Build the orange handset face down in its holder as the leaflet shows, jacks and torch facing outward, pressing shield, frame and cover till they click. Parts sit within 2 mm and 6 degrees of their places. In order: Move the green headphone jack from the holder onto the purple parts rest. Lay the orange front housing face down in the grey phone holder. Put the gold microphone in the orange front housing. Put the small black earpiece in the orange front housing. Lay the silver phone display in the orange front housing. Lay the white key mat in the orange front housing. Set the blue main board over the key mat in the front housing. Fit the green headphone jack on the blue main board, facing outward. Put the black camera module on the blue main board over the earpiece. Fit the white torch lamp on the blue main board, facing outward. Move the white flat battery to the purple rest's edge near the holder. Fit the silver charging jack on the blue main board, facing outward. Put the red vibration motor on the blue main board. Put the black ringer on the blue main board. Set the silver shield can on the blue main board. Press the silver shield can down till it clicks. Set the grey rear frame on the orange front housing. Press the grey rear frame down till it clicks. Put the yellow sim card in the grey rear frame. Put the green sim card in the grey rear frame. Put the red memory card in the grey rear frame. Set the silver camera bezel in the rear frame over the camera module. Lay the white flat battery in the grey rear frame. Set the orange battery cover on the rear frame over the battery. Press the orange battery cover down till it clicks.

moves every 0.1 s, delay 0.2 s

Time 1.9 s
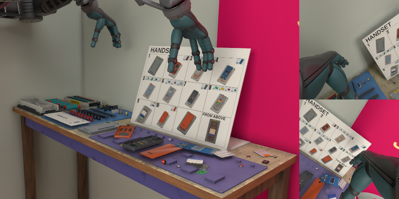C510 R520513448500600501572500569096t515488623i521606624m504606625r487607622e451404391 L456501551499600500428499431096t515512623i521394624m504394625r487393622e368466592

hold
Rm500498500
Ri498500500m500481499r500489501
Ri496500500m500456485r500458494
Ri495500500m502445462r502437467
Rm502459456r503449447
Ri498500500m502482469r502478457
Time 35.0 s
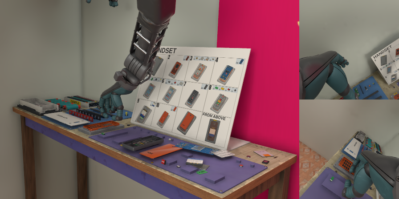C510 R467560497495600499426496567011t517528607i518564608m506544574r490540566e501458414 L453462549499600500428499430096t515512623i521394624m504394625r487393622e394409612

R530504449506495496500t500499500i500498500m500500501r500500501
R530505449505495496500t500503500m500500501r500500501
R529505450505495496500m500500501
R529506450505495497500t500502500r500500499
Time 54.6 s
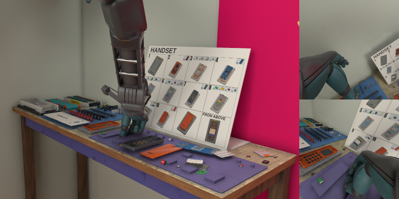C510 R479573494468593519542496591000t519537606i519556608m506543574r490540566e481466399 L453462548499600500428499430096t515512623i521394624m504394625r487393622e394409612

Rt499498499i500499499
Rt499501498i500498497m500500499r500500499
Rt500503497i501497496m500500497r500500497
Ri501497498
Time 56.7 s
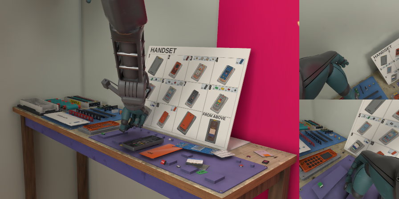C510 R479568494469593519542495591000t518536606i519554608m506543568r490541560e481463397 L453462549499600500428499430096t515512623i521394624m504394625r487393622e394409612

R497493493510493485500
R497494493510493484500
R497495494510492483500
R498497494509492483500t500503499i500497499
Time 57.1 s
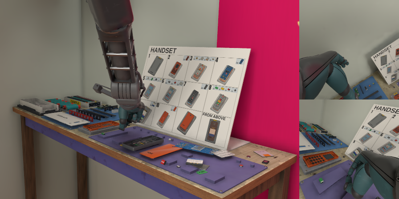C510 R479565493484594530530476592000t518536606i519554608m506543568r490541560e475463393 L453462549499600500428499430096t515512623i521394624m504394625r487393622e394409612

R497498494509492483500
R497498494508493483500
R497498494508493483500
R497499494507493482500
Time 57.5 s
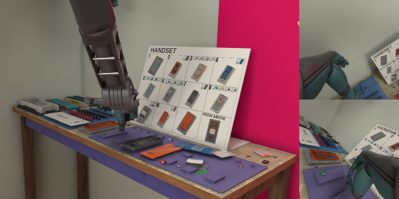C510 R479563491503591542512458590000t518536607i519554608m506543568r490541560e467464389 L453462549499600500428499430096t515512623i521394624m504394625r487393622e394409612

R497499494507493482500
R497500495506493482500
R497500495506494482500
R498500494506494481500
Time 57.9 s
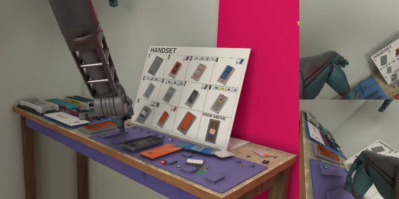C510 R478562489521583552491448585000t518536607i519554609m506543568r490541560e459465387 L453462549499600500428499430096t515512623i521394624m504394625r487393622e394409612

R497500494505494481500
R498501495504495481500
R498502495504495481500
R497501495504495481500
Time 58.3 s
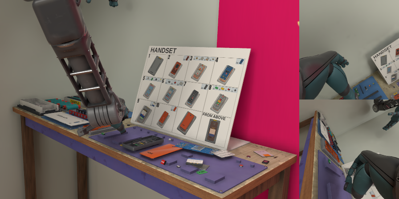C510 R478562487537570561469447579000t518536607i519554609m506543568r490541560e453468387 L453462549499600500428499430096t515512623i521394624m504394625r487393622e394409612

R498501494504496481500
R498502495503497481500
R498503495503497480500
R498502495503497480500
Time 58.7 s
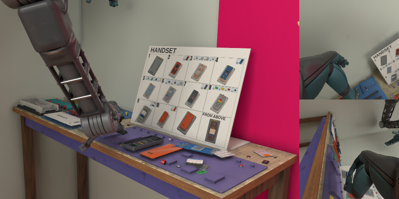C510 R478562485551554567451454574000t518536607i519554609m506543568r490541560e447471388 L453462549499600500428499430096t515512623i521394624m504394625r487393622e394409612

R498503495503498480500
R498503495502498480500
R498504496502499480500
R499504495502500480500
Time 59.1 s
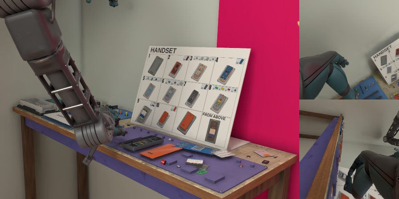C510 R477562483561534571437467570000t518536607i519554609m506543568r490541560e441475391 L453462549499600500428499430096t515512623i521394624m504394625r487393622e394409612

R499505496502500480500
R498507496501500480500
R499508496501501480500
R499508496501502484500
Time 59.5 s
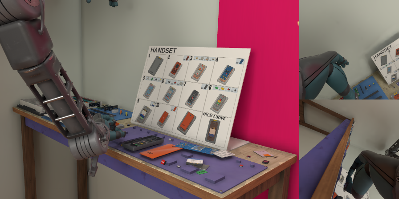C510 R477563481568513573429484569000t518536607i519554609m506543568r490541560e435479394 L453462549499600500428499430096t515512623i521394624m504394625r487393622e394409612

R499507497501501488500
R500505499501501493500
R500502500
R500500500500500500500
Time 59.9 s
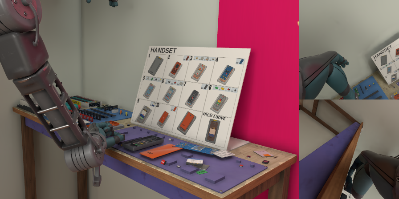C510 R477565479570497572428499570000t518536607i519554609m506543568r490541560e432484399 L453462549499600500428499430096t515512623i521394624m504394625r487393622e394409612

hold
hold
R500502500
R500505500
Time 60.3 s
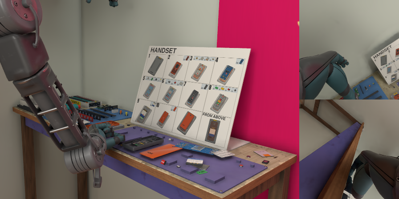C510 R477566479570496571429499570000t518536607i519554609m506543568r490541560e431485400 L453462549499600500428499430096t515512623i521394624m504394625r487393622e394409612

R500505500
R500504500
hold
hold
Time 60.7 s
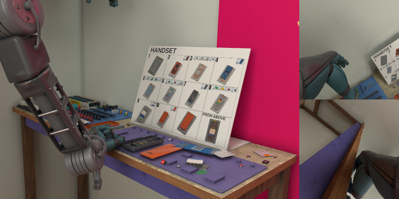C510 R477567479570496571429499570000t518536607i519554609m506543568r490541560e432486401 L453462549499600500428499430096t515512623i521394624m504394625r487393622e394409612

hold
Rt500501499i500499499
Rt501500500i500499500
Rt500498500i500502500
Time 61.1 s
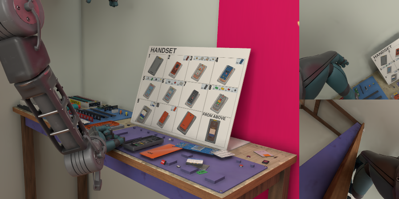C510 R477567479570496571429499570000t518536607i519554609m506543568r490541560e432486402 L453462549499600500428499430096t515512623i521394624m504394625r487393622e394409612

Rt500495501i499505500
Rt500493501i499508499m500500502r500500502
Rt500493501r500499504
Rm500501503r500499504
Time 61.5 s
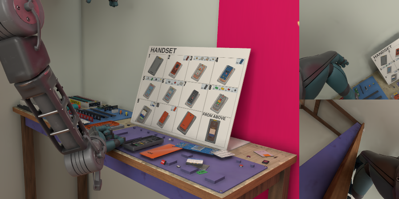C510 R477568479570496571429499570002t518533607i518557608m506543568r490541560e432486401 L453462549499600500428499430096t515512623i521394624m504394625r487393622e394409612

Rt499497499m500500502r500499504
Rm500500502
Rt499500499m500500502
Rt500502500m500500502
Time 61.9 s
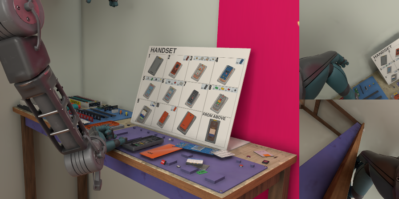C510 R477568479570496571429499570010t517528607i518562608m506544571r490540565e432486401 L453462549499600500428499430096t515512623i521394624m504394625r487393622e394409612

R500498500t500505499m500500502
R500495500m500500502
R500490500t500503500
R500490500
hold
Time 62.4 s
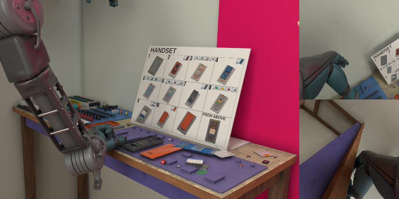C510 R477567479570496571429499570006t517531606i518562608m506543573r490540566e432486401 L453462549499600500428499430096t515512623i521394624m504394625r487393622e394409612

hold
R500500501
hold
R500498500500500505500i500499500
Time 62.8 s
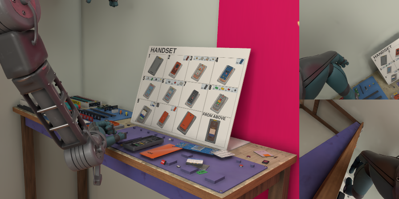C510 R477564479570496571429499570005t517532606i518562608m506543574r490540566e431484399 L453462549499600500428499430096t515512623i521394624m504394625r487393622e394409612

R500495499500500515500t501502499i501496499m500500498r500500498
R501493498500501524500t501500500i500499500m500501500r500500501
R502493498500503529500t500502499i500497499m500500499r500500499
R501494498500505531500t500500501i500501501m500500501r500500501e511482484
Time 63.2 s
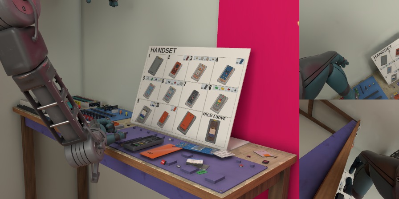C510 R477563479570506571430489570003t518533606i518560607m506543573r490540565e432482397 L453462549499600500428499430096t515512623i521394624m504394625r487393622e394409612

R501495498500506532500m500500501
R502496499499508532500
R502498500499510531500
R501498499498512530500
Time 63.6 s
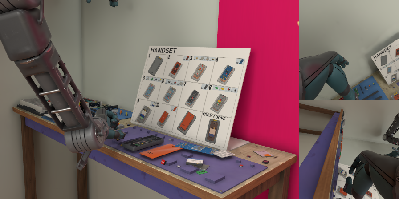C510 R477562478565537566446461575003t518534606i518561608m506543574r490540566e436475391 L453462549499600500428499430096t515512623i521394624m504394625r487393622e394409612

R502498499497514530500
R503499499496515529500
R503500500496516527500
R502500500495518526500
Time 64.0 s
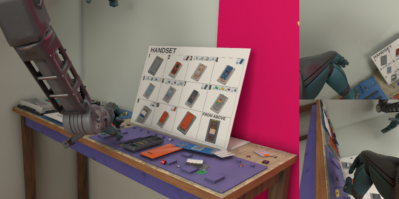C510 R478562477552567553481448583003t518534607i518561608m506544574r490540566e437469386 L453462549499600500428499430096t515512623i521394624m504394625r487393622e394409612

R502500500493519526500
R502501500492520525500
R503502501491521523500
R502503501490522522500
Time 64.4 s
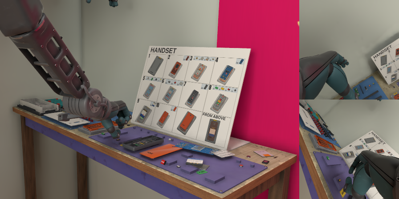C510 R478563477533587535522456587003t518534607i518561608m506544574r490540566e433465384 L453462549499600500428499430096t515512623i521394624m504394625r487393622e394409612

R502505501488522521500
R502506501488520518500
R501507501489517514500
R500505500492511509500e473516531
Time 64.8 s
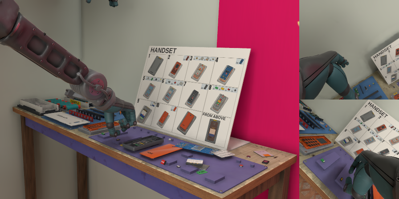C510 R479565476512598514559482579003t518534607i518561608m506544574r490540566e415470391 L453462548499600500428499430096t515512623i521394624m504394625r487393622e394409612

R500502499496505504500
hold
hold
R500501501
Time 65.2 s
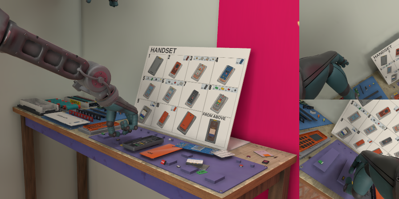C510 R479567476502600504570496571003t518534607i518561608m506544574r490540566e402477404 L453462549499600500428499430096t515512623i521394624m504394625r487393622e394409612

R498504502500502500500
R494509503500506500500
R492511504500507500500
R495509503
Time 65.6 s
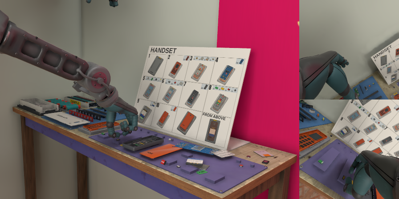C510 R478568476502600503571496570003t518534607i518561608m506544574r490540566e401477405 L453462548499600500428499430096t515512623i521394624m504394625r487393622e394409612

R500505500
R501502499
Ri499500500
hold
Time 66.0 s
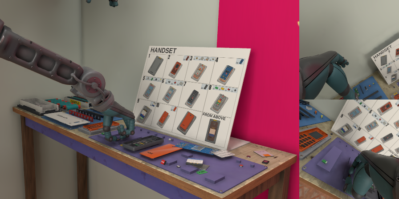C510 R477571477502600503575496566003t518534606i519561608m506544574r490540566e396479410 L453462549499600500428499430096t515512623i521394624m504394625r487393622e394409612

hold
Rt499504500i500495500
hold
Ri501495500
R499502499500500500500t500499499i500499499
Rt501502498i501497498m500500499r500500499
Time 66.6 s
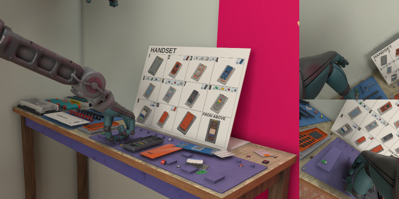C510 R477571477503600503575496566001t517535607i518558608m506544574r490540566e396479410 L453462549499600500428499430096t515512623i521394624m504394625r487393622e394409612

Rt501504497i501495497m500500497r500500497
hold
Rt500505498m500500497r500500497
Rm500500497r500500497
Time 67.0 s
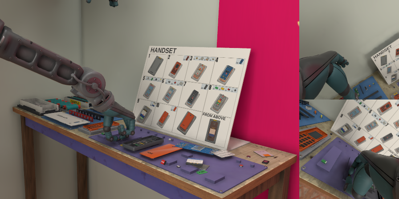C510 R477571477503600504575496566001t518535606i519558607m506544572r490540564e396479410 L453462549499600500428499430096t515512623i521394624m504394625r487393622e394409612

Rm500500497
R499500500m500500497r500500497
R499498500
R499493500m500500497r500501497
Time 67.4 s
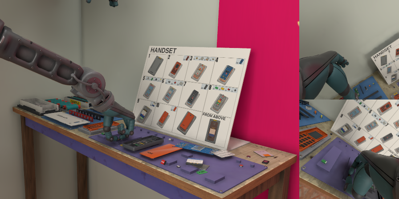C510 R477571477503600504575496566001t518535606i519558607m506544568r490540560e396479410 L453462549499600500428499430096t515512623i521394624m504394625r487393622e394409612

R500486500
R501487499m500500497r500501498e500494493
R501493500e502497493
R500498500
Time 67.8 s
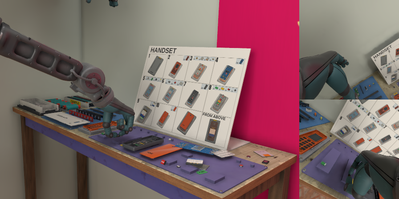C510 R477567477503600504575496566001t518535606i519558608m506544565r490541557e395477410 L453462549499600500428499430096t515512623i521394624m504394625r487393622e394409612

Rm500501499r500502499
hold
R500498505500495500500e511499490
R498493514500487500500e532499474
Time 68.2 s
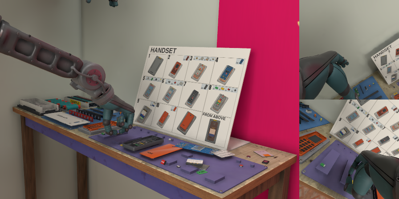C510 R476566477502600503575496566001t518535606i519558608m506544563r490542556e396477408 L453462549499600500428499430096t515512623i521394624m504394625r487393622e394409612

R498490523499479500500
R496492528499474501500
R495495532499471502500
R495497531499470502500
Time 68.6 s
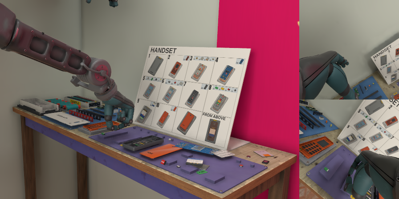C510 R475564484502600503559497580001t518535606i519558608m506545563r490543556e407477400 L453462548499600500428499430096t515512623i521394624m504394625r487393622e394409612

R495499531500470502500
R494500532500470502500
R495500532500470502500
R495500532500470502500e563506521
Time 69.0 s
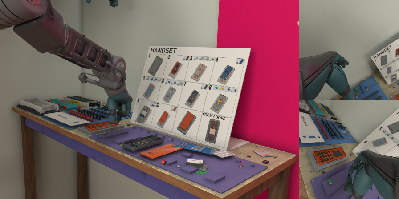C510 R472563496499600502520499598001t518535606i519558608m506545563r490543556e436479394 L453462549499600500428499430096t515512623i521394624m504394625r487393622e394409612

R495502531500471502500
R494503532501471502500
R495505532501470503500
R494506533501470503500
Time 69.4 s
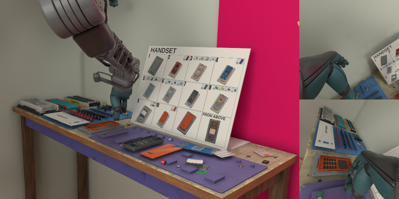C510 R469563509497600500478500598001t518535606i519558608m506545563r490543556e462482402 L453462549499600500429499430096t515512623i521394624m504394625r487393622e394409612

R494507531501473503500
R494509525501478502500
R497508515501486501500
R498504507500494501500
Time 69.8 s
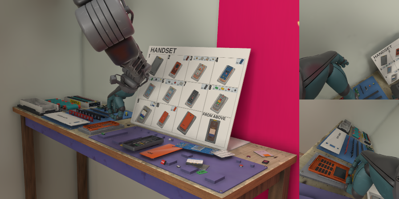C510 R467566521495600499442498581001t518535606i519558608m506545563r490543556e475488418 L453462549499600500429499430096t515512623i521394624m504394625r487393622e394409612

hold
R500500500500500500500
hold
R500502500
R500504500
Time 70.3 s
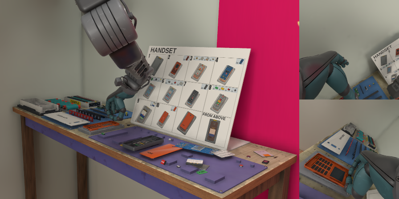C510 R466568524494600499435497576001t518535606i519558608m506545563r490543556e476491425 L453462549499600500428499430096t515512623i521394624m504394625r487393622e394409612

R499505500
R499504500
hold
hold
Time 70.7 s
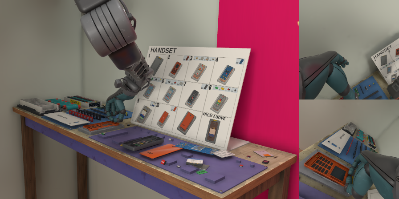C510 R466569524494600499435497576001t518535606i519558608m506545563r490543556e476491425 L453462549499600500428499430096t515512623i521394624m504394625r487393622e394409612

hold
Rt500503499i500497499
Rt500501500i500499500
Rt500498500i500502500
R500497500
R502492501m500500501
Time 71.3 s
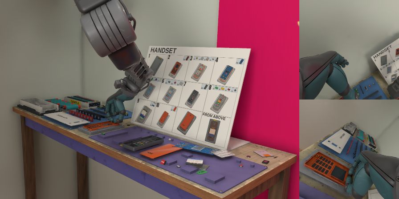C510 R466569524494600499435497576001t517535606i518558608m506545563r490543556e475491426 L453462549499600500428499430096t515512623i521394624m504394625r487393622e394409612

R505486504i500501500m500499505r500498505
R506487505m500500506r500497506
R504493504m500500506r500497507
Rm500500506r500499505
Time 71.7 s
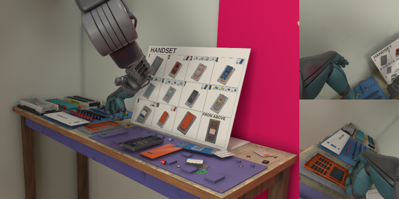C510 R467566525494600499435497576004t517533606i518560608m506544565r490543557e477490425 L453462549499600500428499430096t515512623i521394624m504394625r487393622e394409612

Rm500499505r500500504
Rm500500502
R506497492499504500500t499488500i498512500m500500501e498497490
R516492477499513500500t499491499m500500501e498487472
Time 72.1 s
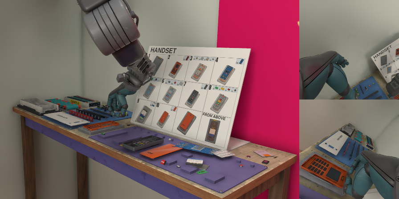C510 R468565526494600499435497576004t517533606i519560608m507544573r490540565e477490426 L453462549499600500428499430096t515512623i521394624m504394625r487393622e394409612

R528490462499521499500t499491501e498476457
R537492455499526498500t500496501
R543495454499528498500i500501500
R545497455499529498500t500499500
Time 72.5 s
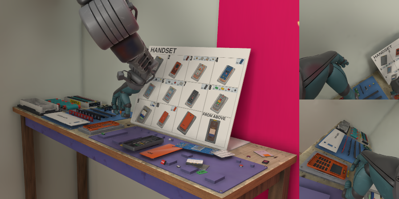C510 R474562517494600499448498585019t516524606i517571608m506544574r490540566e477485416 L453462549499600500428499430096t515512623i521394624m504394625r487393622e394409612

R545499454499528498500
R542500454499527498500e495470472
R539501453499525499500e492473475
R536501453500524499500
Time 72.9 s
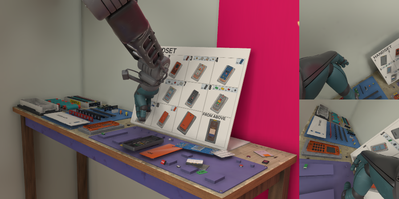C510 R492561499496600499486500599021t517521607i517572608m506543574r490540566e476471400 L453462549499600500428499430096t515512623i521394624m504394625r487393622e394409612

R534501452500523498500
R531502451499521498500
R528502452499520499500
R526503453499520499500
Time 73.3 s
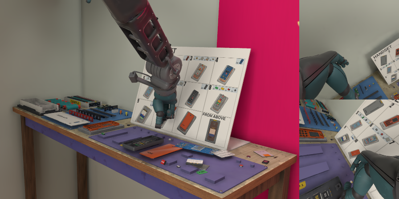C510 R508561480497600500522500598021t517521607i517572608m506543574r490540566e473460390 L453462549499600500428499430096t515512623i521394624m504394625r487393622e394409612

R525503454500519499500e478496489
R524503455500518499500e481498492
R525502458499517499500e485499494
R525503461499517499500
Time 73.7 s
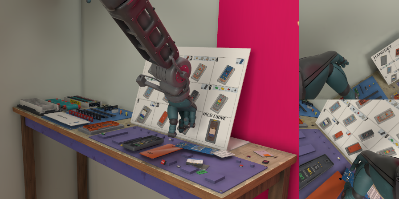C510 R519562460498600501548500588021t517521607i517572608m506543574r490540566e467455385 L453462549499600500428499430096t515512623i521394624m504394625r487393622e394409612

R526504464500517499500
R528504468500517499500
R532503474500517499500
R533504482500517499500
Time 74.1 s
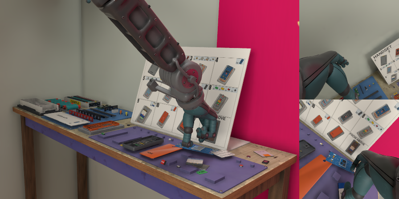C510 R530563444499600501568500573021t517521607i517572608m506543574r490540566e462456383 L453462549499600500428499430096t515512623i521394624m504394625r487393622e394409612

R534505490500516499500
R535505499500514499500
R534505506500512499500
R532505511499510500500
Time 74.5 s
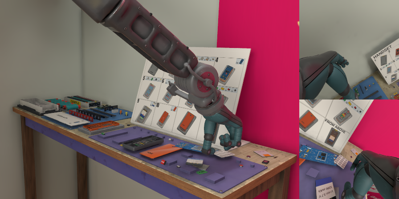C510 R544565436500600502584499555021t517521607i517572608m506543574r490540566e459465387 L453462549499600500428499430096t515512623i521394624m504394625r487393622e394409612

R529505515499509500500
R527504517500508499500
R525504519500507499500
R524504520500506500500
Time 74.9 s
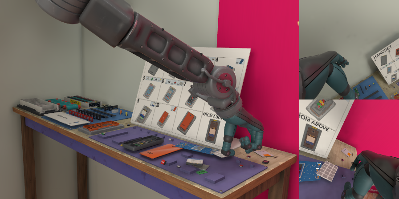C510 R558567440500600501591499541021t517521607i517572608m506543574r490540566e463476397 L453462549499600500429499430096t515512623i521394624m504394625r487393622e394409612

R524503521500506500500
R523504520500505500500
R521505520500504499500
R520504521500504499500
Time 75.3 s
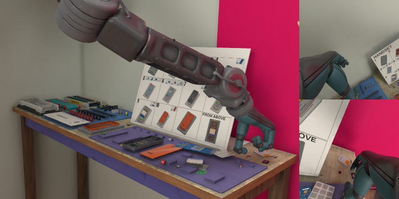C510 R568568448501600502595499532021t517521607i517572608m506543574r490540566e468484407 L453462549499600500429499430096t515512623i521394624m504394625r487393622e394409612

R518504520500504499500
R514503516500503500500
R509502510499502500500
hold
